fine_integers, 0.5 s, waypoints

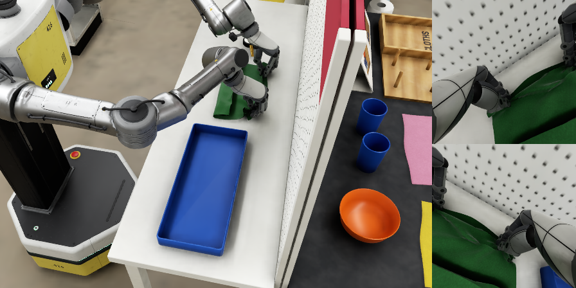R 736 100 17, 2 10 -99, 100 -6 1, 0, tips 18 46 135, 26 53 135, 4 52 134, -11 51 131. L 745 283 17, 1 -10 -99, -100 6 -2, 0, tips 17 -44 135, 26 -55 136, 4 -52 135, -11 -51 132. Base. Camera 812 -878 988, -13 63 -76, 98 20 0
73592,10018,1712,-22424,-21060,-1268,0,1767,4556,13458,2600,5332,13549,384,5191,13416,-1115,5131,13115,74548,28332,1734,21101,-22355,1263,0,1740,-4406,13489,2562,-5543,13614,446,-5206,13451,-1113,-5113,13178,0,0,0

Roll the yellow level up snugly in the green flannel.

66664,10287,9386,-22390,-21122,-1468,0,2279,8422,11246,1824,2937,12304,529,4247,12895,-1112,5213,13161,67496,28899,9408,21069,-22498,1357,0,2304,-8558,11223,1827,-2910,12290,530,-4281,12957,-1114,-5157,13178,-8,-16,0
